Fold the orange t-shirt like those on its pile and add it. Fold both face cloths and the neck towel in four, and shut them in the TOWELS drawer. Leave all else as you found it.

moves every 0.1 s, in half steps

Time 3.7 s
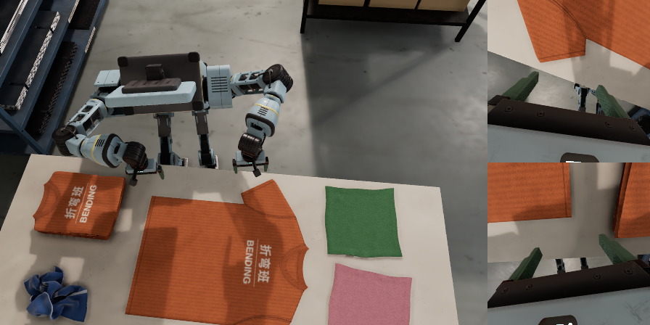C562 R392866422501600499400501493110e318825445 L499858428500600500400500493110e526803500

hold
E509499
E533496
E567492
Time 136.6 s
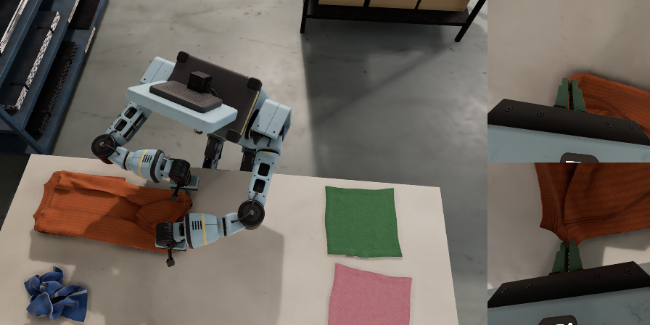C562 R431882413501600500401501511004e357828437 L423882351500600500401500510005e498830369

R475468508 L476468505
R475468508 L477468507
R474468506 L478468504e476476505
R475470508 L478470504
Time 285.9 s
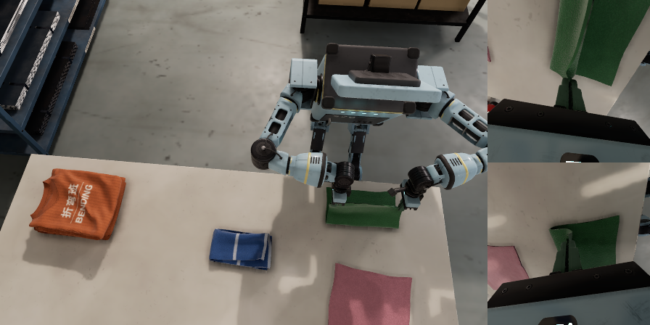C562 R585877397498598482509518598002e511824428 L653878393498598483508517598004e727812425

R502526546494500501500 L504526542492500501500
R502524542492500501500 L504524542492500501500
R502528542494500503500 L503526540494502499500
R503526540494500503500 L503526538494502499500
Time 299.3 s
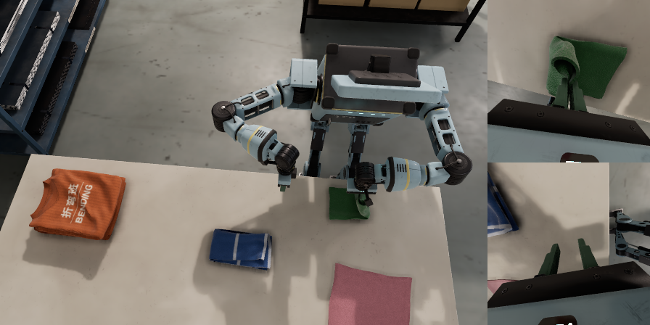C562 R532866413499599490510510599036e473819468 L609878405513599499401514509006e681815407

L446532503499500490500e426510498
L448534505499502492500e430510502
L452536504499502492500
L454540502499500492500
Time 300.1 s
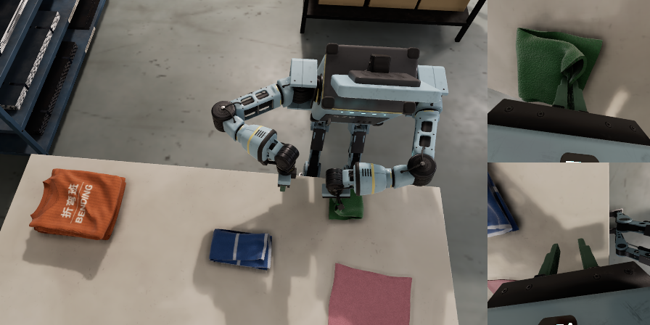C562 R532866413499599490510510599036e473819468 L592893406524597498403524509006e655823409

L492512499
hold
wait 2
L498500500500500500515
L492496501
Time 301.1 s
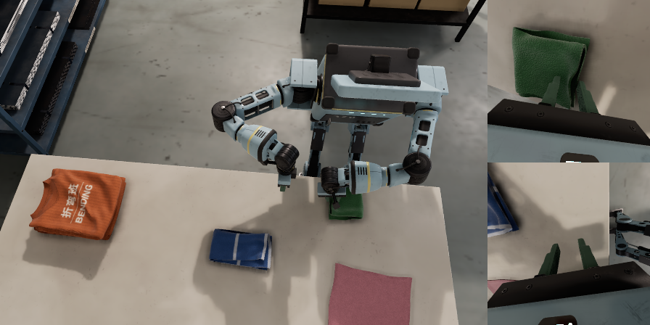C562 R532866413499599490510510599036e473819468 L586888406523597498403523509033e650821410

L493438485501502514500e524464494
L502452482501508512500
L506470481501514508503
L512480481501518506500
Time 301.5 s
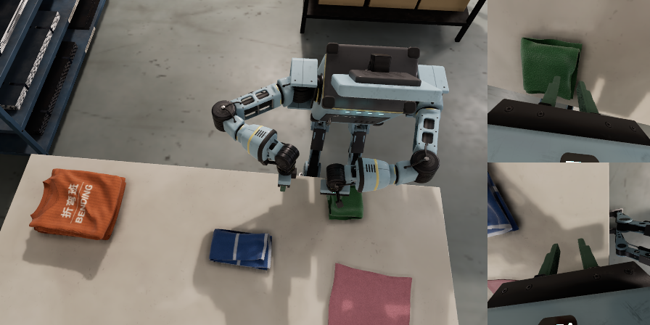C562 R532866413499599490510510599036e473819468 L586878403515599498402515515036e655816409

L518480478498520504500
L526484480498522504500
L534486479498522502500
L542486478498520502500
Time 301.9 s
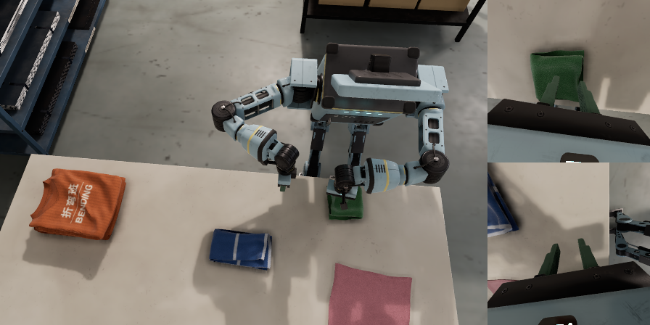C562 R532866413499599490510510599036e473819468 L591874398511599495405512530036e662814408

L546486478500520504500
L552488477500520504500
L558488477498520502500
L566490476498522502500e572488502
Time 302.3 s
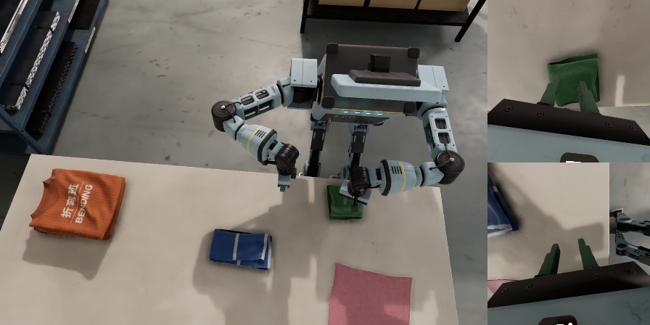C562 R532866413499599490510510599036e473819468 L603871393507599493411510544036e675813407

L570492476498522502500e577490505
L578494475500520502500e579494509
L584492475500520504500
L588496474498520504500
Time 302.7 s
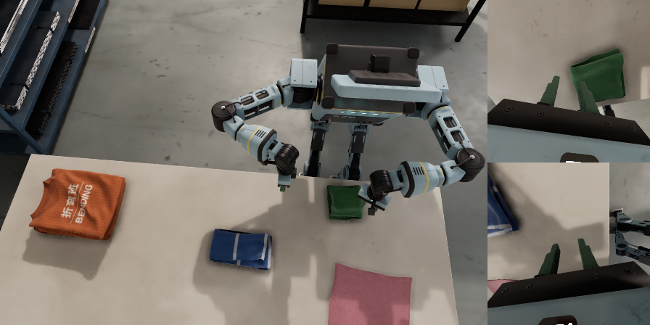C562 R532866413499599490510510599036e473819468 L619869388504600491419508558036e693811409

L592496474498520502500
L588498476500518502500
L578498479500516502500
L561500485498512502500e552496526
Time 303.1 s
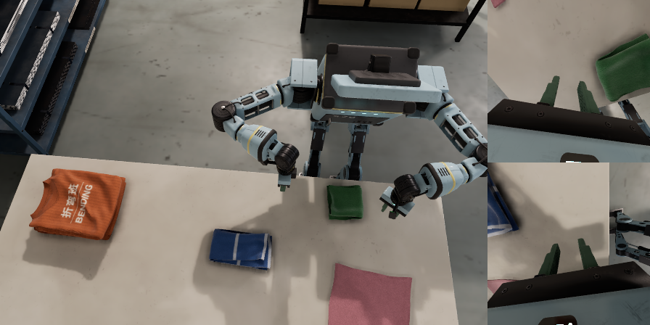C562 R532866413499599490510510599036e473819468 L638869383500600490427506568036e711813415

L543500488498508500500e536494519
L524500494500504500500
hold
hold
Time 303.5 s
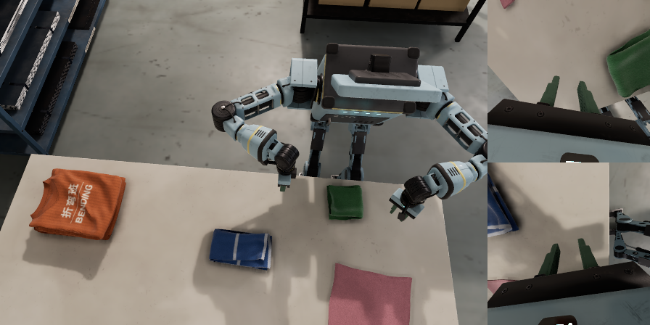C562 R532866413499599490510510599036e473819468 L644869381499599490430506571036e716812417

hold
hold
B501500500
B507503500
B518509500
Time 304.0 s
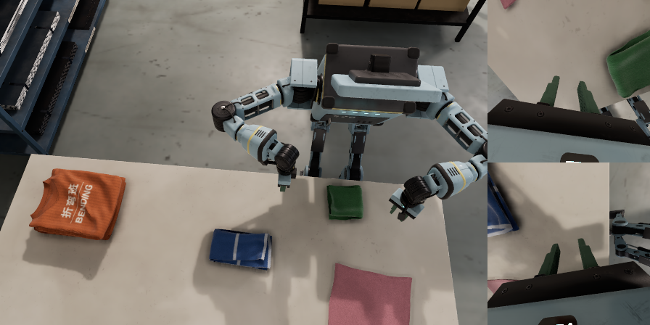C562 R532866412499599489510511599036e474819467 L644868380499599490430507571036e716812416

B532516500
B543521499
B551525499
B553526500
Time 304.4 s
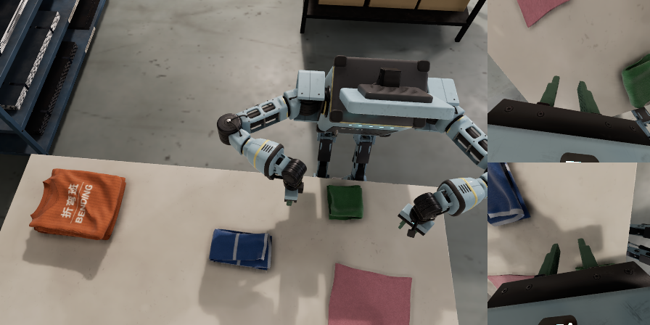C562 R539866394499599490510511599036e480819450 L651869362499599490430507571036e723812398

B553526500
B548523500
B541520499
B530515500
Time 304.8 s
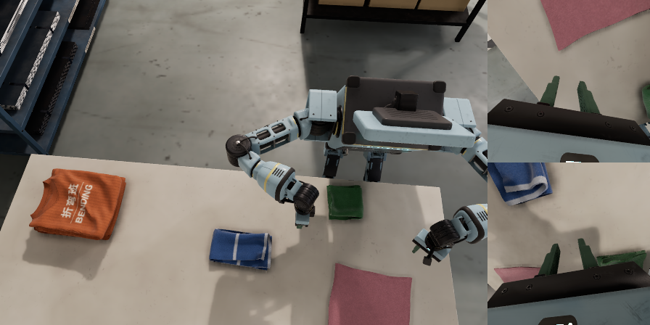C562 R547866371499599490510510599036e489819427 L660869339499600490430506571036e731812376

B518509500
hold
hold
hold
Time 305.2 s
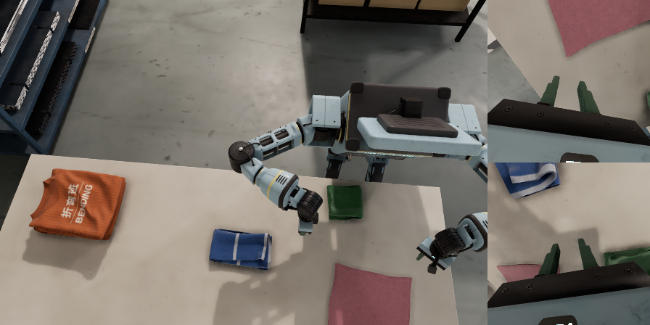C562 R549866367499599490510510599036e491819423 L661869335499600490430506571036e733812371

hold
hold
hold
hold
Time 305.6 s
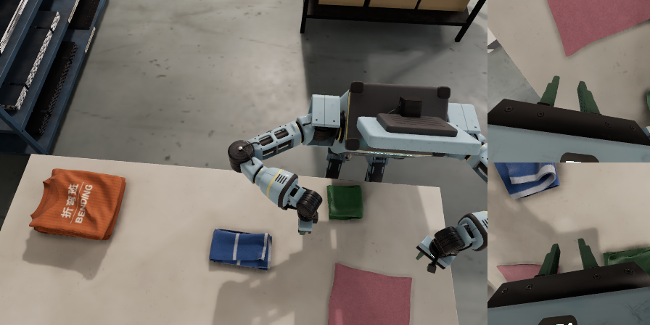C562 R549866367499599490510510599036e490819423 L661869335499599490430506571036e733812371

R508504495 L498502498500506500500
R517508488 L498506496500512500500
R526512480500502500500 L495512492500518498500
R534516473500504500500 L493514491500524498500
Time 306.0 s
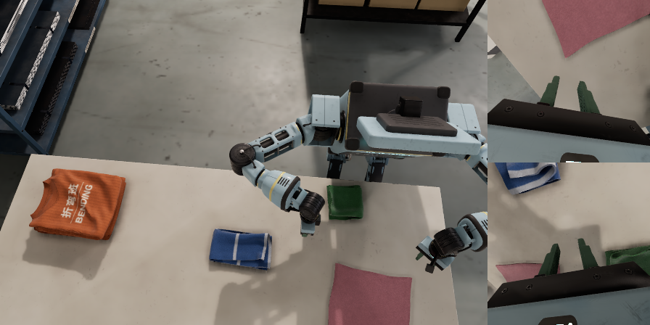C562 R552868365499599490511510599036e492820419 L661870334499599490436507577036e732813371

R541520468502504500500 L493518489500530498500
R547522464 L493520487500534498500
R549522464500502500500 L491520485502534496500
R549524464500504500500 L491518485500534496500
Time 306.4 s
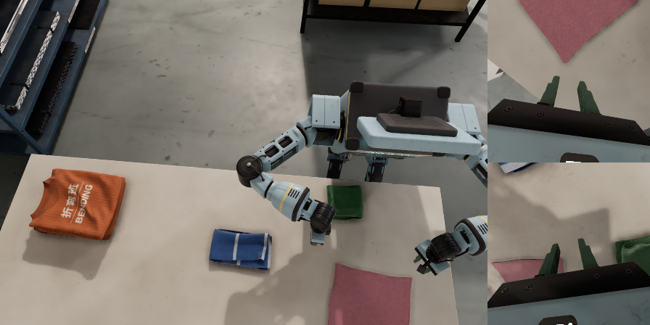C562 R562872357499600491513509599036e499822407 L659874332498600491457507590036e729815369

R549524464502504500500 L491520487500536496500
R549522462502504500500 L491520487500536498500
R549522462500504500500e544506454 L491520487500536498500e485504493
R549524463500504500500 L491520487500536498500e485502493
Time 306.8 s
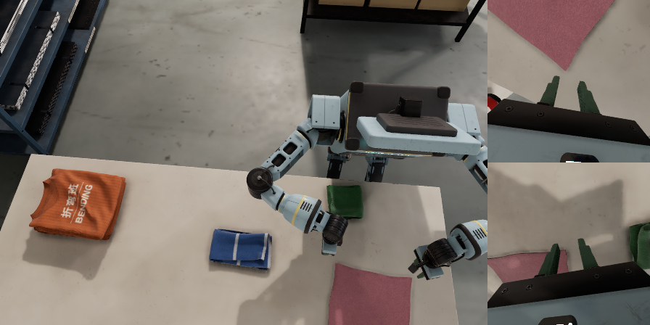C562 R572877349499600492516508598036e509825396 L657878329498600492482508598036e726817368

R549522464 L491520487500534496500
R549522464500504500500 L491520487500534498500
R545522466 L493518489502532498500
R540518470500502500500 L493514489500528498500
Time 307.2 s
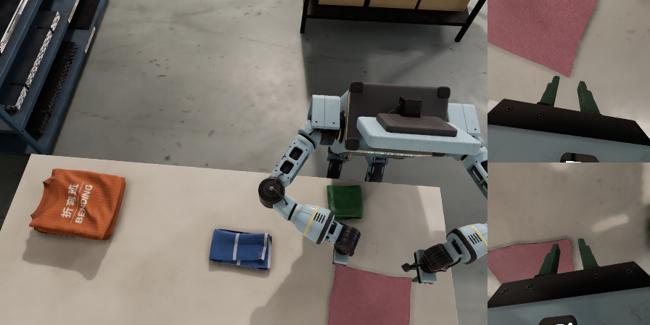C562 R583882341498600493519507598036e519827388 L655882326499600493508507599036e723819367

R528512479 L493510493500520498500
R519508486500502498500 L497508494500514498500
R509504493
hold
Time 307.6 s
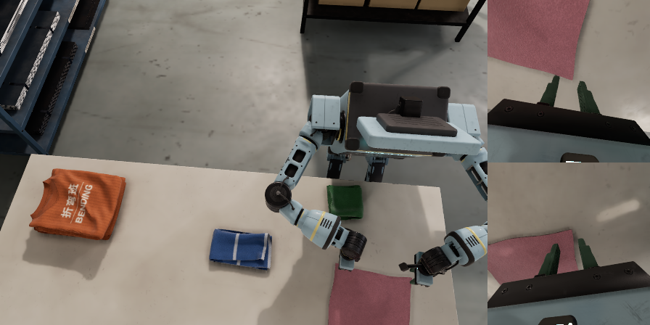C562 R587884338499600494520507598036e524828385 L654884324499600493520507598036e722820366

L498500500
R500500500
hold
hold
R500508498 L500508500
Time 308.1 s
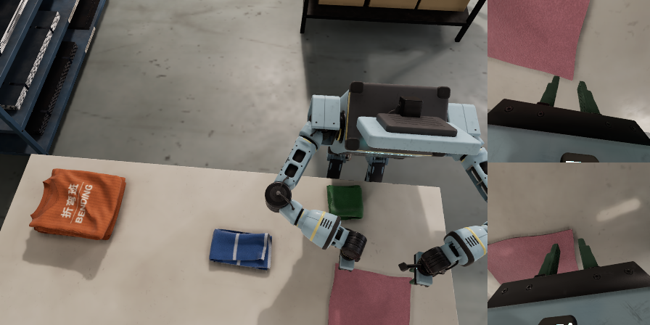C562 R587884338499600493520507598036e524829385 L654884324499600493519507598036e721820366

R500516498 L500516500
R502524498 L500526498
R502530498 L498532496
R502536498 L498536498
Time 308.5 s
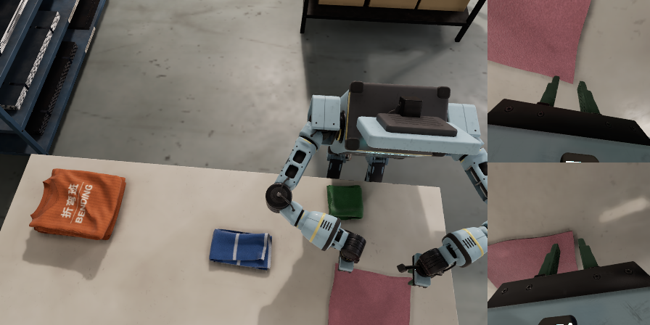C562 R588889337499600493520507598036e525831385 L654889324499600493519507598036e721823366

R502534496 L498534498500500502500
R502528498 L500526498e498508500
R502518498 L500518498
R500510498 L500508500
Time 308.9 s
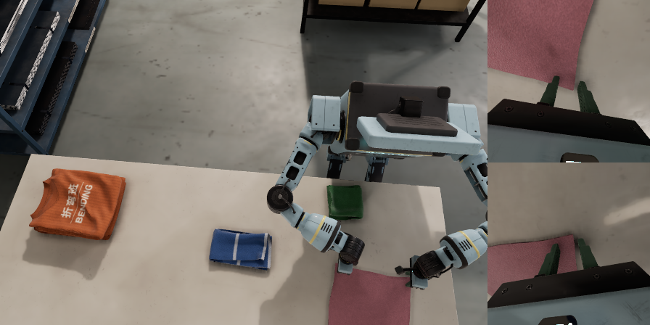C562 R588895337499600493520507598036e526834385 L654895324498600493519507598036e720825366

hold
L500500500
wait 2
R500502500 L500504500
R500506500 L500506500
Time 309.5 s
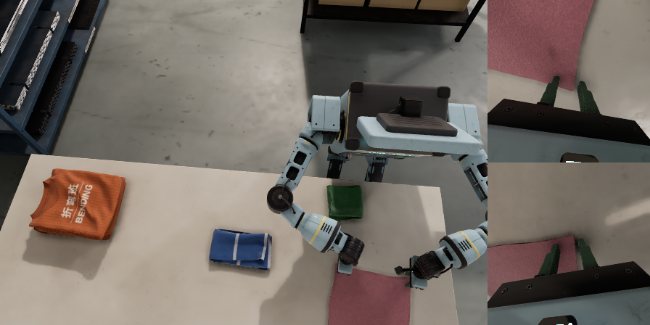C562 R588896336499600493520507598036e526834385 L654896324498600493519507598036e720826366

R500508500 L500506500
R500506500 L500506500
R500506500 L500506500
R500508500 L500506500
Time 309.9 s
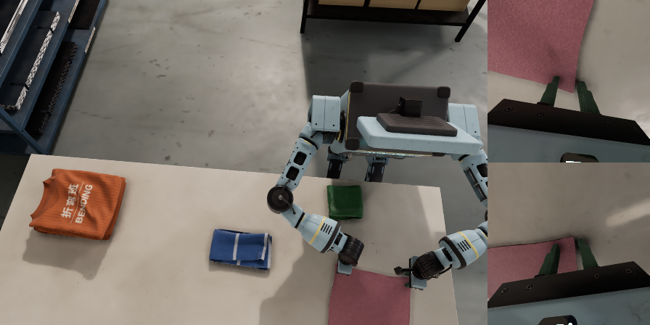C562 R588897336499600493520507598036e526835385 L654897324498600493519507598036e720826366

R500508500 L500508500
R500508500
R500510500500498502500 L500506500
R500508500
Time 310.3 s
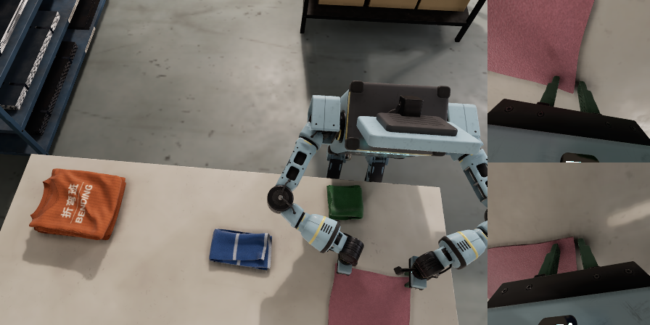C562 R588898336498600493519508598036e526835385 L654897324498600493519507598036e720827366

hold
R500508500502500500492 L500508498500500500492
hold
L500506500
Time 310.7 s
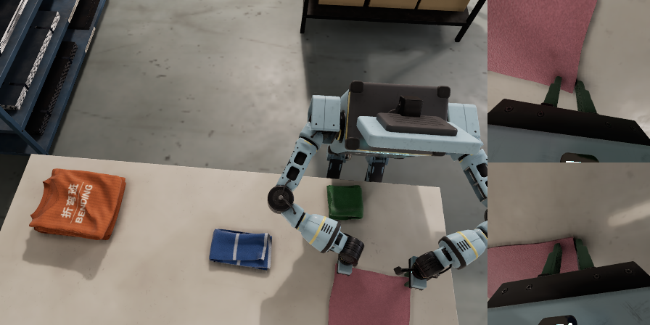C562 R588898336498600493519508598028e526835385 L653897323498600492519508598028e720827366

R500506502
R500506502502500500490 L500506502502500500490
R500508502502500500490 L500506502502500500490
R498508502502500500493 L502508502502500498490
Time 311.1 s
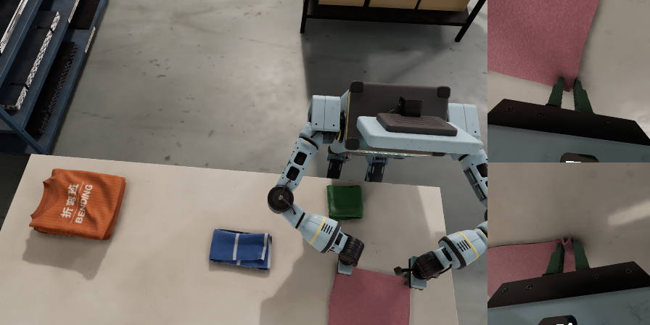C562 R588897336498600492519508598018e526835385 L653897323498600493519508598020e720827366

R498508502 L502508502502500498490
L502506502502500500490
L502508502502500500503
R498508502502500502494 L502508502502500500495
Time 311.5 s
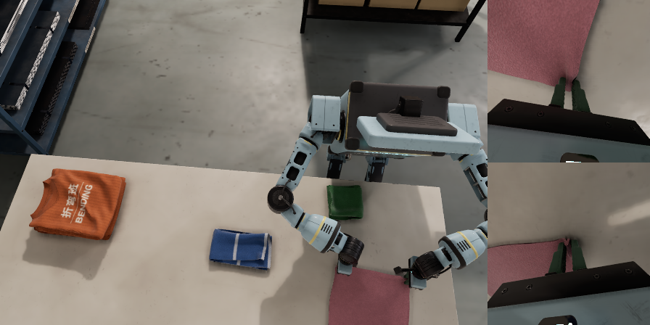C562 R588897336499600492519508598006e526835385 L653897324498600493519507598014e720827366

R498508502502500500494 L502506500500500498493
L502508500500500498495
hold
L502508502
hold
L504508502502500500490
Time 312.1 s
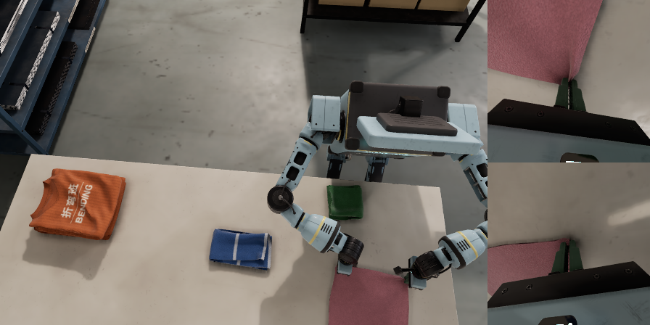C562 R588897336499600492519508598005e526835385 L653897323498600492519508598004e719827366

hold
hold
R498506502 L502508502502500498500
hold
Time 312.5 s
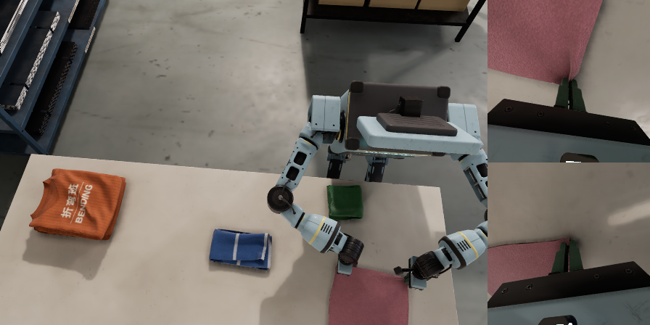C562 R588897336499600493519507598005e526835385 L653897323498600493519508598004e720827366

R498508502
hold
hold
hold
hold
hold
hold
hold
hold
hold
hold
hold
hold
hold
hold
hold
R498510502
R498508502
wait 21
R498510502
hold
R498508502
hold
hold
R499502508 L505500508
R499494514 L505494514
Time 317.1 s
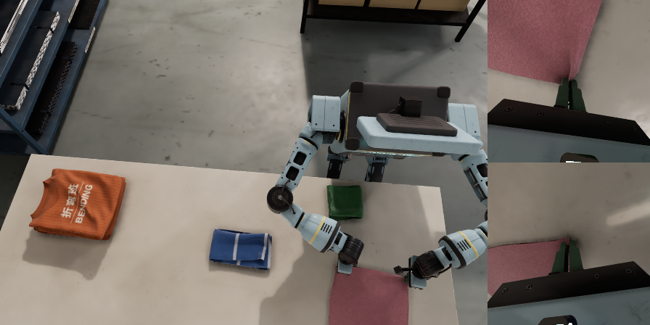C562 R588897337499600493519507598005e526835385 L653897324498600493520507598004e720827366

R500488522500500502500 L504488522
R501484530 L503484530
R501488536498498502500 L505488538496498500500
R502494540496496500500 L506494542496496500500
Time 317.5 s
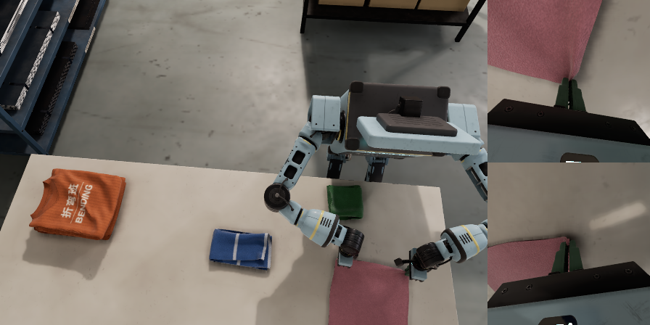C562 R589894344498600491518509598005e523834387 L654894331498600491518509598004e724825367

R502498542496496500500 L506498546496496500500
R502498544496496502500 L504498548496496500500
R500498544494496503500 L505498552496494500500
R500498544496496502500 L505498554496494498500e517492507
